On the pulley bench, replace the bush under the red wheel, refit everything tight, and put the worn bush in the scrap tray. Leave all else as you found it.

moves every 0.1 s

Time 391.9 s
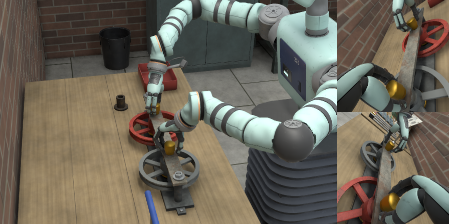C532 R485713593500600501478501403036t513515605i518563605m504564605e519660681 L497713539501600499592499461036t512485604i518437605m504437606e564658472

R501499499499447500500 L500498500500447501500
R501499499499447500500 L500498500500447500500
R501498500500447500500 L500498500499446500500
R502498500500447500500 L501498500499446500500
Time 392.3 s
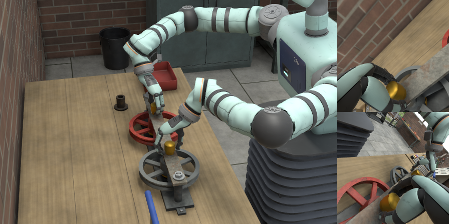C532 R485713593500600500555500416036t513515605i518563605m504563605e514667668 L497713539500600501592499540035t512485604i518437605m504437606e553654482

R502498500501447500500 L501497500499447500500e470474546
R502498499501450501500 L501497500499451500500
R501498499501469501500 L501497500498469500500e486478532
L502497501499488499500
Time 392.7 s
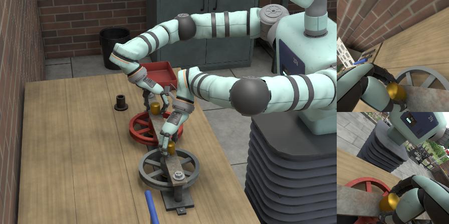C532 R485713592500600499595499468036t513515605i518563605m504563605e510667651 L496713539499600500549500587035t512485604i518437605m504437606e544644498

hold
hold
Rt500503500i500498500m500498500 L501499500499502500500t500497500i500503500m500504500
R501499500500502500500t500505500i500496500m500495500 L500499500500503500500t500495500i500505500m500506500
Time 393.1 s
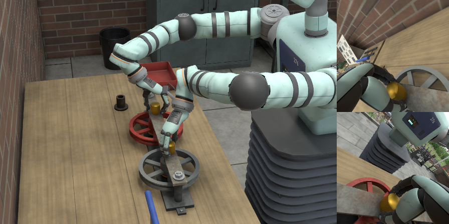C532 R485713592500600500595500469035t513515605i518563605m504563605e510666650 L497713539500600500547500588034t512485604i518437605m504438606e543643499

R502499500500504500500t500505500i500496500 L501498500500504500500i500505500
R502498501500507500500t500505500i500496500m500495500 L502498500500507500500t500499500i500505500m500505499
R501498501500516500500t500500499i500496500m500495500 L501499500500515500500t501491499i500505499
R502499501500526500500t501509498i500495499m500498499 L502499500500525500500t503471490i499518494m500509496
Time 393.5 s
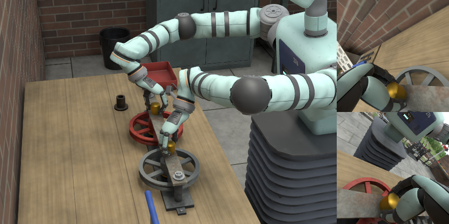C532 R485713592500600500590500456028t512519605i518560605m504559605e511667654 L496713539500600500559500581027t513482604i518442606m503443605e545645496

R502499501500537500500t503529490i499483495m500491497 L502499500500538500500t505456477i499528487m500515493
R501499501500547500500t507544476i499472488m500486493 L502499500500548500500t506453472i499532484m501517492
R501498501500553501500t508547471i498469485m501483492 L502499499501552500500t506454471i499533483m501519492
R501498500500554501500t508546471i499467484m501481492 L502499498501553500500t505455472
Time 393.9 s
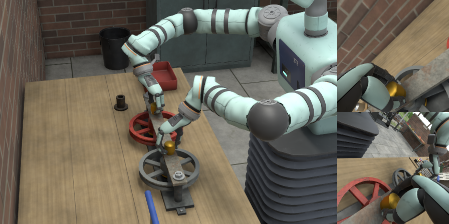C532 R485713593500600501544501410024t512522604i516559605m502558605e515668671 L497713539501600500596499528023t514479604i518443605m503443605e554653480

R501498500499553500500 L502499498501554500500t504458477i499530486m501517493
R501498501499553500500t507545473i498468485m501482493 L502499498500554500500t501463482i499526489m502514495
R501498501500553501500t507541477i498472488m501484494 L501499498501553501500t500470487i499522492m503512496
R502499500500553501500t505535483i498476491m501487495 L501499498501553500500t498477492i500518495m502509497
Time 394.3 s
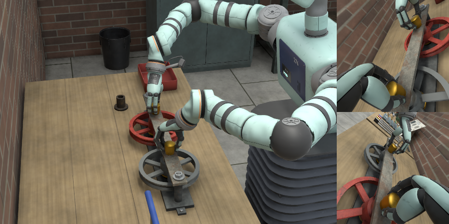C532 R485713593500600501465501406023t512523604i519559605m503558605e519660682 L497713539501600499586499449023t515478604i517442605m502443605e564658471

R502499500499553500500t504528488i498480493m501489496 L501499497501552500500t496485496i501513497m502507498
R501499501499553500500t503523492i498484495m501491497 L500499498501552500500t495490497i500510497m501506498
R501499501500553501500t503519494i499486496m501492497 L500499498501553500500t495492498i499509498m501505498
R501499500501554501500i499484496 L501499498501554500500t496489497i498511497m501507498
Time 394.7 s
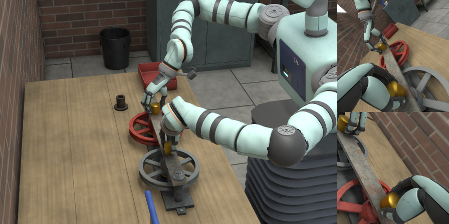C532 R486713593501600499409500459025t513522604i518560605m503558605e516657676 L497713539500600499524499403025t513479604i519441606m503442606e560665474

R501499500501554500500t502523492i499482495m501490497 L501499499500553500500t498482494i498517495m501511496
R501498500501553500500t503532486i499476491m501488495 L500499499500553500500t501469487i498525490m501516494
R502498500501553501500t504538481i499473489m501485494 L500498499499553500500t505458476i498533484m501521491
R502499500501549501500e498469446 L500498500499550500500t506456474i499534483m500522490
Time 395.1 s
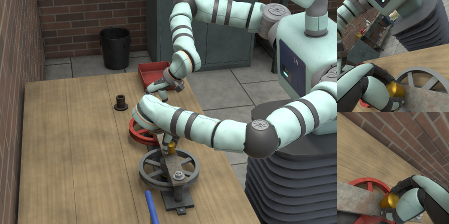C532 R485713592500600499407501538024t514522604i518559605m503557605e511649656 L497713538500600500447500415024t511478604i517441605m504441606e548668489

R502498500501531500500 L500498500499531500500i499534483
Rt503539480i503472489 L500498500499511500500t507459477i498531485m500521491
R502498501501502500500t502539479i504471488 L500498501t506464482i498528488m504519492
Rt501538481i502472489 Lt504470487i498523491m504515494
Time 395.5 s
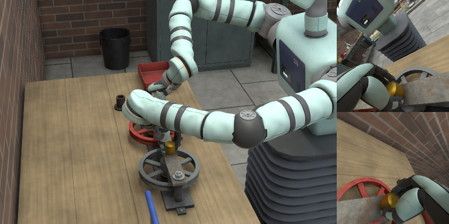C532 R486713592500600499421500562024t516522604i517559605m503557605e512643647 L497713538500600500426500433023t511477604i518442605m501442606e543667495

R501498500t500535483i499474490m501488495 Lt503477492i499519494m501512496
Rt499526490i499482494m500491497 Lt501485496i499513497m500508498
R501498500500497500500t501509498i497493499m500497499 L500498500500498500500t500494499i500505499m501503499
R500498500500494500500t505499500i494502500m499500500 L501498500500494500500t500500499i499500500m501500500
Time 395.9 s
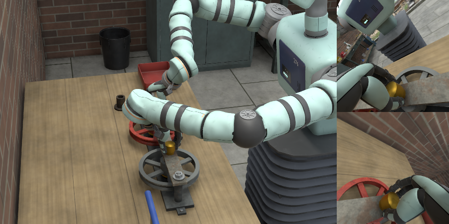C532 R486713592500600500420500561023t510522604i522559605m503557605e512643648 L497713538500600500426500433025t511479604i519441606m503441606e543667495

R501498501500484500500t505498500i497502500m500501500 L501498500500483500500t500501500i500499500m501499500
R501499500500472500500t504499500i498502500m500502500 L501499501500472500500t500501500i500499500m500499500
R501499500500460500500t503499500i499502500m501503500e502518537 L501499500500460500500t501502500i500498500m500498500
R501499501500451500500t501494500i498505500m501505500 L501499500500450500500t501506499i500495499m500495499
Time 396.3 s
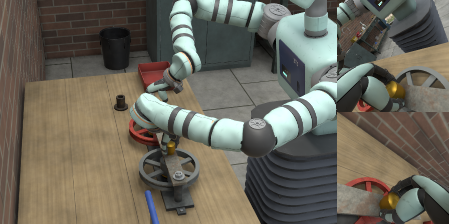C532 R485713592500600500403500525029t515519604i519562606m503560605e512648658 L497713538500600500458499409030t511481604i519439606m503439606e549668486

R501498501500448500500t499494500m500505500 L501498500500447500500t502506500i499495499
R501499501500447500500t498496500i499502500m500503500 L501498501501446500500t501504500i499495499m500497499
R500499501499447500500t498499500i500499500m500501500 L501498501501446500500t501501501i499499500m500501500
R500499501499447499500i500497500m500499500 L501498501501447500500t501499501i500502501m500502500
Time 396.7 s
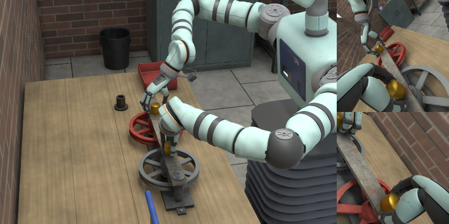C532 R486713592500600501415501448038t514514604i518565606m504564605e517655677 L497713538500600498536498407039t512486604i518433605m504435605e562665473

R500499501499448499500t499501500i500498500 L501498501501448500500i500504501
R500499500499449500500 L502499501501449501500i500503500
R500498500499449500500 L501499501501449501500
R500498500499448499500 L500498501500448500500
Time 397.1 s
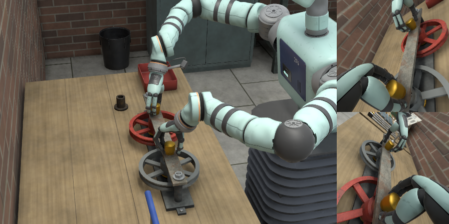C532 R486713593500600501476501403036t513515604i518563606m504563605e519659681 L497714538501600500591499459036t513485605i518437605m504436605e564658471

R500499500499447499500 L500498500500447500500
R501499499499446500500 L500498500500446501500
R502498499500447500500 L500498500499446501500
R502498499500447500500 L500498500499446500500
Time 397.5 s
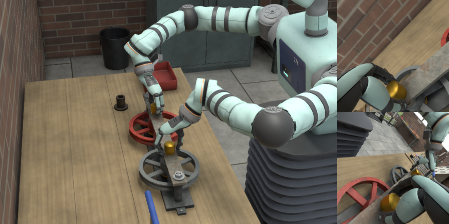C532 R485713593500600500553500415036t513515604i518563606m504563605e514666669 L497713538500600501593500537035t513485605i518437605m504436605e553654481

R502498500500447500500 L501497500499446500500
R502498500501449501500 L501497501499449500500e475472546
R502498500501467501500 L501497501499467500500
R501498500501488501500 L502497500499487499500
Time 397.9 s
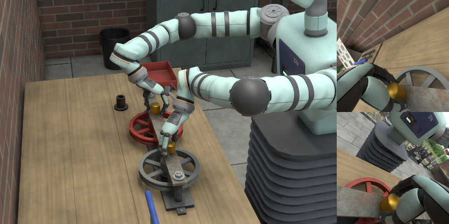C532 R485713593501600499594499467036t513515604i518563606m504563605e510666652 L496713539499600500549500587035t513485605i518437605m504436605e544644498

hold
hold
Rt500502500i500497500m500498500 L501499500500501500500t500497500i500502500m500503500
R502498500501502500500t500505500i500494500m500495500 L500499500500503500500t500494500i500505500m500505500
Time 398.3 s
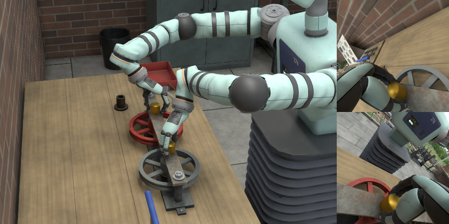C532 R485713593500600500595500469035t513515604i518563606m504563605e510666651 L497713538500600500547500588035t513484605i518437605m504437605e543644499

R502498500501505500500 L501498500500505500500m500505500
R501499500500508500500t500504500i500494500m500495500 L501498500500507500500t500500499i500505500m500505500
R501499500500515500500t500508498i500493498m500498499 L501499500500515500500t500497499i500501500m500501500
R502499500500525500500t503527491i499481494m500491497 L501499500500525500500t502477494i499512497m500506498
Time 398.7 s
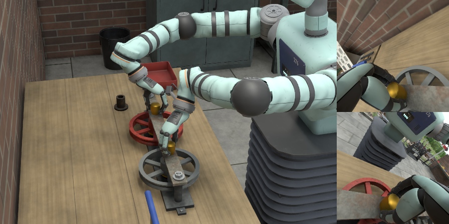C532 R485713593500600500590500456028t512519604i518558606m504558605e511666654 L497713539500600500559500581029t513483605i518441605m504442605e545646495

R502499500500538501500t506543478i499470486m500485494 L501499499500538500500t504460483i499524491m500512495
R501499500500548501500t508547472i499468483m500484493 L501499499501548500500t506451471i499532484m500517492e525522461
R501498500499552500500t508547471i499466482m501483492 L502499499501552500500
R501498500499553500500 L501499499500553501500t506453470i499533483m501517492
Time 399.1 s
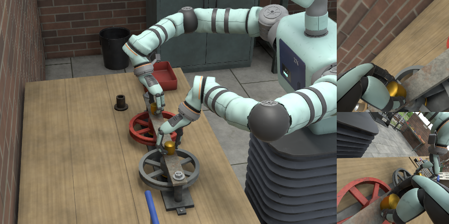C532 R485713593500600501543501410023t512521604i518557605m502557605e515667671 L497713539501600500596499528023t514479604i518442605m502444604e554654480

R501499500500553500500t507543476i499469485m502484494 L501499499500553501500t505456475i499530486m502515494
R501499500500553500500t506538481i498472488m501486495 L501499498501553500500t504460479i499527488m502513495
R501499500499553501500t505532486i498477491m500489496 L501499499501553500500t502467485i499523491m502510496
R502499500499552501500t505525491i498481494m500491497 L500499499501553500500t500474490i499519494m502508497
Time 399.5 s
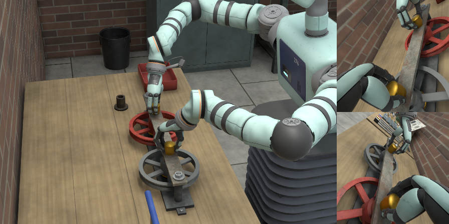C532 R485713592500600501465501406024t512521604i518557605m503558605e519659682 L497713539501600499587499450023t514478604i518442605m502443605e564658471

R502499500500553500500t504518495i499486496m500494498 L500499499501553500500t499482494i500514496m501506498
R501499500500553500500t503514496i501487496m501495498 L500499499501553500500t498486496i500511497m501505498
R501499500500553501500t502512497i500488497 L501499500501553500500t497487496
R501499500500554501500t503517496i499485496m501493498 L501499500501553500500t498483495i499515496m501507498
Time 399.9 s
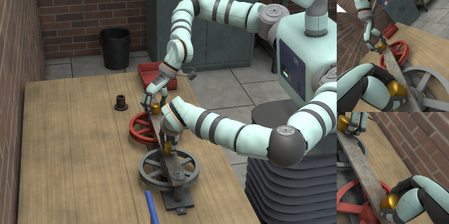C532 R485713592501600500409500459025t513521604i518558606m503558605e516656675 L497713539500600499525499403025t514479604i519441605m503442605e560665474

R501498500501554500500t504526491i499479493m501490497 L501498500500554500500t500473490i498522493m501511497
R501498500501553500500t505537483i499472488m501486495 L501498500500554500500t503461481i498530487m501516494
R502499500501553501500t505540479i499470486m500485494 L501498500500553500500t505456475i498533484m501519492
R502499500502549501500m500484494e498474448 L501498500500549500500t505458476m501518492
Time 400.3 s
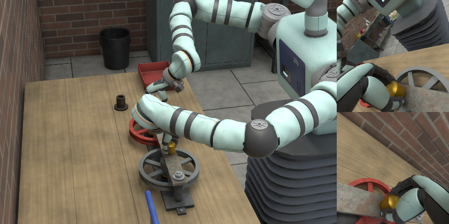C532 R485713592500600499407501538024t513521604i518557606m504557605e511648656 L497713538500600500447500415023t512478604i518442605m504442605e548668489

R502498500502531500500t505538481i499471487m500485494 L501498500499531500500t506460479i498530486m501517493
Rt504535484i499474489m501487495 L501498500499512500500t506464483i498526489m500516494
Rt504530488i499476491m501488496 Lt505469486i498523491m500513495
Rt502525491i499480493m501491497 L502498500t505475491i496518494m500510497
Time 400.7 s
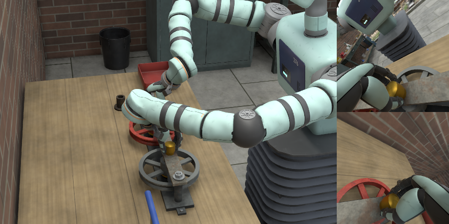C532 R485713592500600500421500561024t514521604i518558606m503557605e512643647 L496713539500600500425500433022t509478604i523444605m504442605e543667496

Rt501517495i499486496m501494498 L502498500500499500500t505483495i495513496m500507498
R502498500500498500500t499506499i501494499m501498499 L502498500500497500500t502494499i500505499m500503499
R502498500500494500500t499500500i501500500m500501500 L502498500500494500500t501500500i502501500m501500500
R502499500500484500500t499499500i501501500m500501500 L501498500500484500500t500501500i502499500m500499500
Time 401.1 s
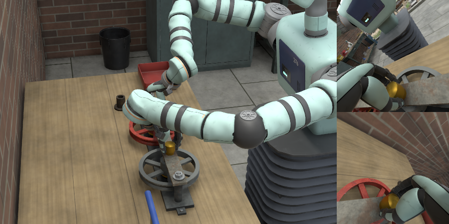C532 R485713592500600500419500558027t515520605i517559606m503558605e512644648 L497713539500600500428500430025t509480604i522442605m504441606e544667494

R502499500501472500500t499499500i501501500m500502500 L501499500500472500500i502499500m500498500
R502499500501460500500t499498500i501501500m500502500 L502499500500460500500t501501500i501498500m500498500
R502499500500451500500t499494499i501504499m500505499 L501498500500451500500t501506499i500495499m500495499
R501498501499448500500t499495500i500504499m500506500 L501498500500447500500t502506500i497494500m500494500
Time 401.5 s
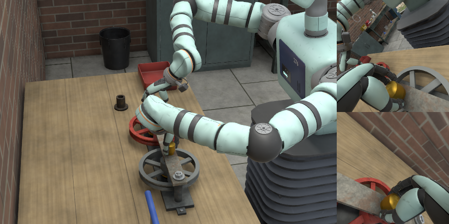C532 R486713592500600501400500505032t514517605i519562606m502561605e513652664 L497713538500600499477499403030t510482604i523440605m504438606e553669482

R501498501500447500500t499497500m501505500 L501498500500447500500t502504500i496496500m500496499
R501499501500447500500t499500500i499500500m501501500e513510536 L501499501501447500500t502501500i496499500m499500500
R501499501499447499500m501498500 L501499501501447501500t502499500i497501500m500502500
R500499502499447499500 L501498500501447501500
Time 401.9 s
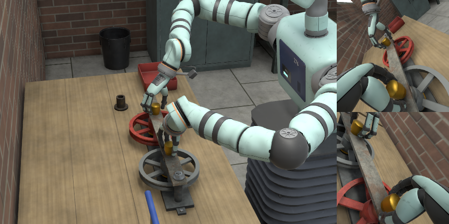C532 R486713592500600501427501432037t513515604i518564605m503565605e518656680 L497714538500600499555499416037t512485604i519436605m503435605e563663471

R499498501499447500500t500501500 L501498501501448500500
R499498500499448500500 L501499501501447500500m500501500
R500498500499447499500 L501499501500446501500
R501499500500447499500 L500498500500447501500
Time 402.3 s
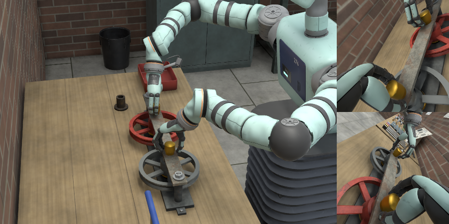C532 R485713593500600501498501400036t513515604i518563605m504563605e518662679 L497714538501600500598499481035t512485604i518437605m504437605e562658473

R501499500500447500500 L500498500500447500500
R501498499499447500500 L501498500499446500500
R501498499500446500500 L501498500499446500500e468479541
R502498500501446500500 L501498500499447500500
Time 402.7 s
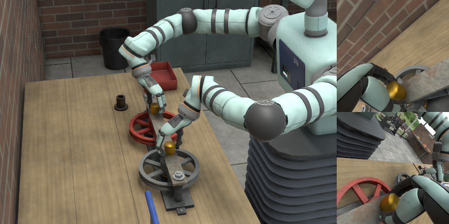C532 R485713592500600500570500429035t513516604i518563605m504563605e512667663 L497714539500600501582499557035t512485604i518437605m503437605e550652486

R502498500501451500500 L501497500498451500500e476472546
R502499499501470501500 L501497501498469499500
R501498500501489501500 L501497501499488499500
L502498500
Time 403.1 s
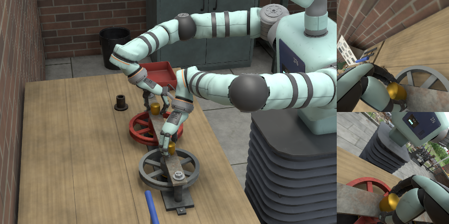C532 R485714592500600499595500469035t513516604i518563605m504563605e510666651 L496713539500600500547500588035t512485604i518437605m503437605e543643499

L502498500500500500500
Rt500502500i500497500m500497500 Lt500498500i500503500m500503500
R502499500500501501500t500504500i500495500m500495500 L501499500500501500500t500496500i500505500m500505500
R502499500500502500500t500504500i500495500m500495500 L501499500500502500500t500496500i500505500m500505500
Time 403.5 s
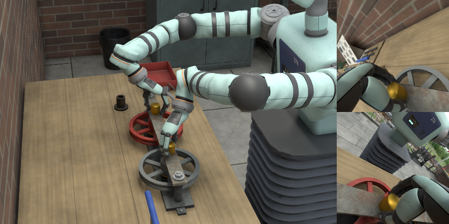C532 R485713592500600500595500469032t513517604i518561605m504561605e510666651 L497713538500600500547500588032t512484604i518439605m504439605e543643499

R501498500500504500500t500504500i500495500m500495500 L501499500500504500500t500501500i500505500m500505500
R501498500500508500500t501509498i500494498m500498499 L501499500500508500500t501496499i499503499m500501499
R502498500500516500500t503528491i499482494m500492497 L501498500500516500500t502476493i499515495m500507497
R502498500500525500500t506543477i499471486m500486493 L501498500500525500500t505459481i499526489m500512494
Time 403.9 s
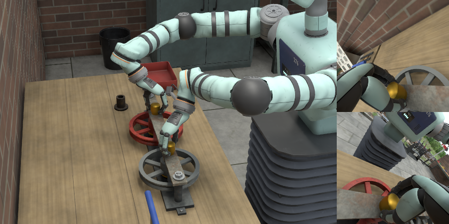C532 R485713592500600500590500456026t513519604i518558605m504558605e511667654 L497713539500600500559500581026t513482604i518443605m503443605e545645496

R502498500500537500500t507546472i499469484m500484493 L502499500500537500500t506453473i499531485m501516493
R502498500500547500500t507547472i499467484m501483493 L502499500500547500500m501514494
R502498499500551500500i499467483 L502499499501551500500t505454473i502533484m501516494
R501498499500551501500t507545473i499468484 L502499499501552500500m500517493
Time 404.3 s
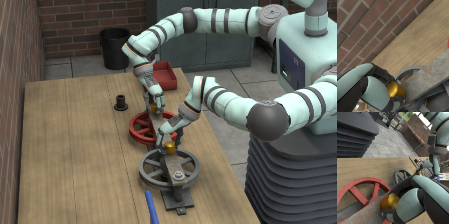C532 R485713592500600501544501410023t511521604i518557605m503556604e515667671 L497713539501600500596499529023t514479604i518443605m503444604e554654481

R501498500499551501500t507542476i499471487m501486494 L501499499501552500500t504457476i499531486m501516494
R501498500499551500500t507537482i498476490m500488495 L501499500501552500500t503462480i499528488m501513494e522506480
R501499500499551500500t506530488i498480493m500491497 L502499500501552501500t501467486i499523491m502510496
R501499500499552500500t505522493i499485496m500493498 L502499499501552501500t500474490i499519493m501508497
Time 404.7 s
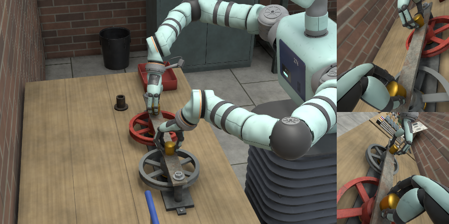C532 R485713592500600501469501405024t511521604i520557605m503557605e519660682 L497713539500600499588499452023t514479604i517442605m502444605e564657471

R502498500500552500500t504518494i497487496m501495498 L501499499501551500500t499479493i500516495m501507498
R502499500500552500500t504515496i499489497m501495499 L501499499500551500500t499482495i499515496
R501499500500552501500t503513497m501494498 L501499499500552500500t499479493i499517494
R501498499500552501500t504520494i499483495m500492497 L501499499501552499500t501473490i499522492m501511496
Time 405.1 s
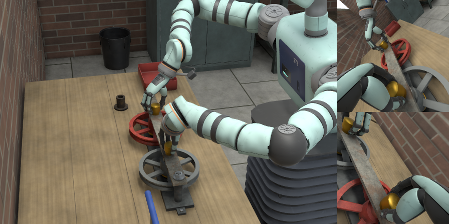C532 R485713592500600500411500455025t513521604i518559606m503558605e516656676 L497714539500600499529499404024t513479604i518441605m503443605e561664474

R501498499501552500500t504530488i499477492m500488496 L502499499501552499500t501471489i499523492
R501498500501548500500t505536483i498474489m501487495 L502498500500549500500t499467485i500527489m501513495
R502498500501530501500t506539481i498472488m501487495 L503498500500531500500t496465482i499529487m502513494
R502498499502511501500t507538481i495475489 L503498500500511500500t492467484i501529488
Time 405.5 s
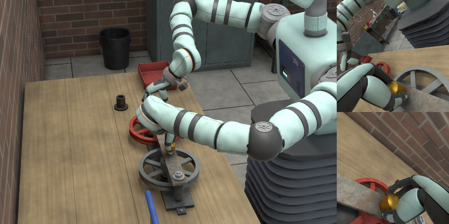C532 R485714592500600499401500517022t510521604i526554605m504557605e512651662 L497714539500600500466500406021t522476603i512441605m502444605e551668484

Rt508534484i491480491m500488495 Lt490468485
Rt509530488i495481492m501490496 Lt488470486i502528489m502512495
R502498502501502500500t510524492i498484495m501492497 L503498499t486472487i501526490m501511496
R501498502500510500500t510520494i498487496m501493498 Lt484474488i500522492m501509496
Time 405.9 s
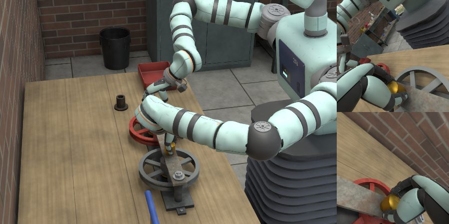C532 R485713592499600500402499520024t509521604i518557605m503558605e512650660 L497714539500600500465500406021t522476604i517442605m503444605e551668484

R501498501500518499500t510517495i498488496m501494498 Lt483477490i500519494m501508497
R501498501501523499500t510516496i497488497 Lt484479491i500518494m502508497
R501498501501522500500t510517495i498487496m501493497 Lt485480492i501519494m502510497
R502498501501514500500t510525491i499482494m501490496 Lm502510496
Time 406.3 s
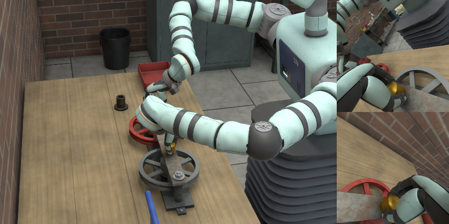C532 R485713592499600499412500547025t510520604i518558605m503558605e511646652 L497714539500600500465500406022t519477604i517442605m502443605e551668484

Rt510530489i499479493m500489496 Lt485477491i500520493m502511496
Rt508536483i498475489m500485494
Rt509540479i498471487m500483493
Rt506531486i496477490m501488495
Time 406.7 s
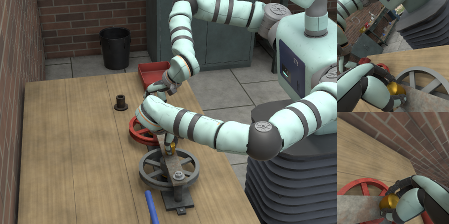C532 R485713592500600500414500551023t514522604i524556605m503557605e511646651 L497713539500600500465500406022t518478604i519442605m502443605e551668484

R501499500500499500500t501511497i495491497m501497499 Li499518494
R501499501500495500500t499499500i498501500m501501500
R501499500500484500500t499498500i496503500m500502500
R501499500501473500500t499498500i498502500m500503500
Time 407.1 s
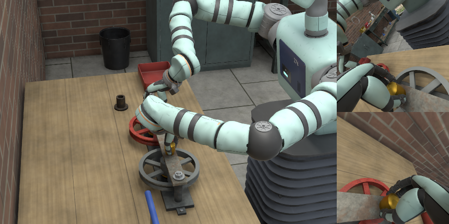C532 R485713592500600500409500541027t514519604i521559605m504559605e511647654 L497714538500600500465500406022t517478604i519442605m502443605e551668484

R501499501501464500500t499498500i499502500m500503500
R501499501500458499500t499495500i499504500m500505500 Lt487478490i498517494m503512495
R500499501500456499500t499496500i498504500
R500499501500455500500i497503500m500502500 Lt489478491i498515495
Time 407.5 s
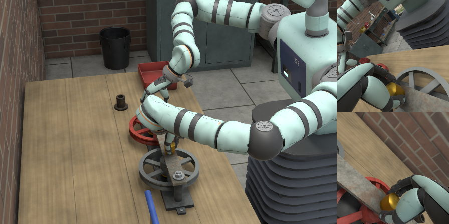C532 R486713592500600501402501482035t513516604i520563605m503564605e514655670 L498714538500600500465500406022t516478604i519444605m503442605e551668484

R500499500499455500500i498501500m500499500 Lt489474489i498517494m501514495
R500499500499455500500 Lt490469486i498521492m501515494
R499499501499456500500 Lt491468485
R499499500499459500500t500501500i500499500 Lt490468485m501516493
